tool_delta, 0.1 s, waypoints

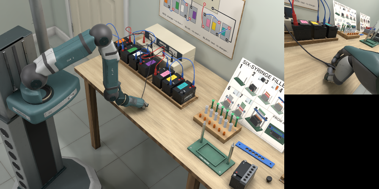R 7 1446 1449, 13 87 47, 98 -3 -21, 9, tips 18 30 106, 18 65 107, 7 44 74. Base. Camera 2226, 1 68 73, 100 -2 0

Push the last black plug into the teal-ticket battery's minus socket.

R500500507500500500493t500504501i501493500m500500500 B500500500
